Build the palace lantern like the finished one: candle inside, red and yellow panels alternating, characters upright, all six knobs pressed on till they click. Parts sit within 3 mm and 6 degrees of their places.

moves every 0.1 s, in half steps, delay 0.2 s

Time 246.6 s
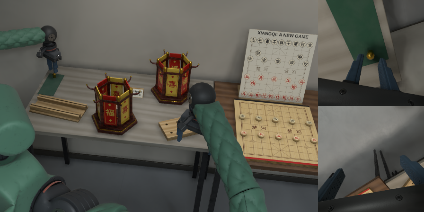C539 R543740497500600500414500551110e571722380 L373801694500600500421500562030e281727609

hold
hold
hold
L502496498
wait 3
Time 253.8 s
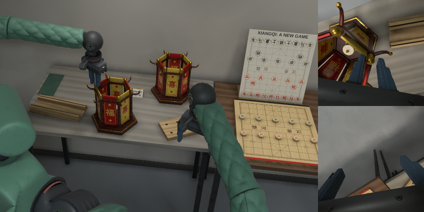C539 R544740497500600500414500551110e571722380 L441761612500600500421500562024e315696612

L493480503500500500476
L496488501
hold
hold
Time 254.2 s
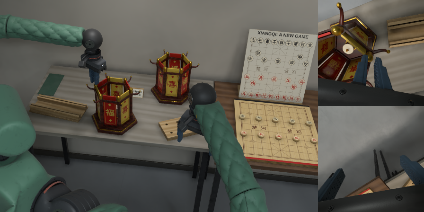C539 R544740497500600500414500551110e571722380 L441759613500600500421500562003e314696612

L498504500
L496514499
L496522499e509508506
L496528499e511508506
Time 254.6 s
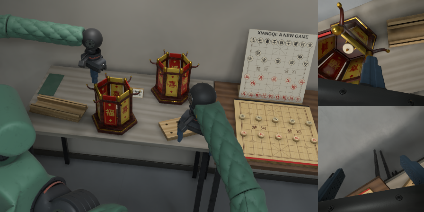C539 R544740497500600500414500551110e571722380 L441759613500600500421500562000e315696612

L496534499
hold
hold
L496532501
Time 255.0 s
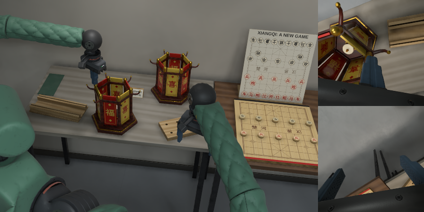C539 R543740496500600500414500551110e571722380 L441760613501600501421500562000e314696612

hold
L496530499
L494512499
L494490497
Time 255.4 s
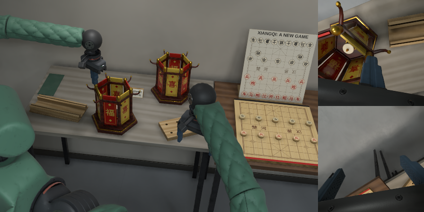C539 R544740497500600500414500551110e571722381 L441760613501600500421500562000e314696612

L503454482500492500500
L513416460500484500540e523452484
L522412431500476500540e536440480
L529434416502470500540e544446481
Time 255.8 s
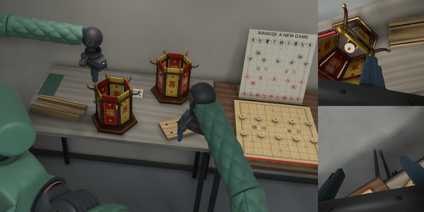C539 R544740498500600499414500551110e571722380 L442754611500600500419500558000e315695611

L534448409500466500540e552446481
L534456409498464500540e552448479
L534458409500462500540e555448477
L534460411500464500531e555448473
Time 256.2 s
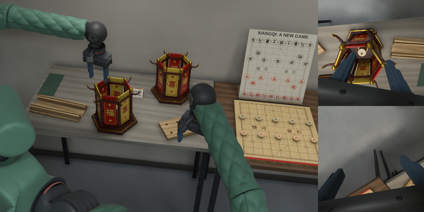C539 R544740497500600500414500551110e571722380 L449740592500600500407500538069e322681606

L528466424498472498500e547456476
L517478448498482500500
L506486475500490500500
L499494492
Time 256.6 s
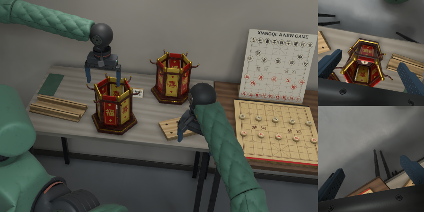C539 R544740497500600500414500551110e571722380 L456733575500600500401500514110e332669600

hold
hold
hold
hold
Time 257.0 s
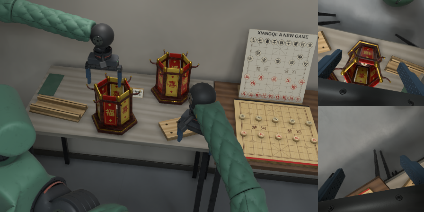C539 R544740497500600500414500551110e571722380 L457732573500600500401500512110e334667598

hold
L498498500
hold
hold
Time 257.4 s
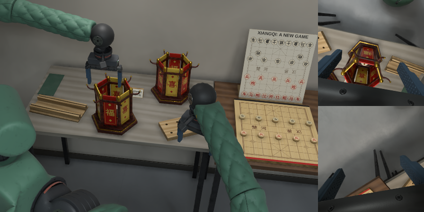C539 R544740497500600500414500551110e571722380 L457732572500600500401500512110e334667598

hold
hold
hold
hold
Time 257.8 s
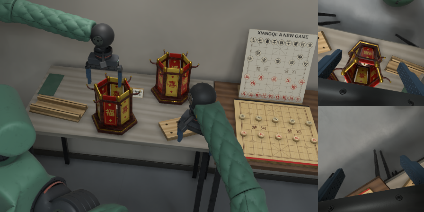C539 R544740497500600500414500551110e571722380 L457732573500600500401500512110e334667598

hold
hold
hold
hold
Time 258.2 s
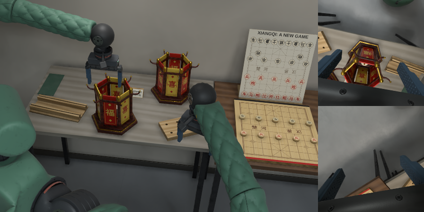C539 R544740497500600500414500551110e571722380 L457732573500600500401500512110e334667598

done
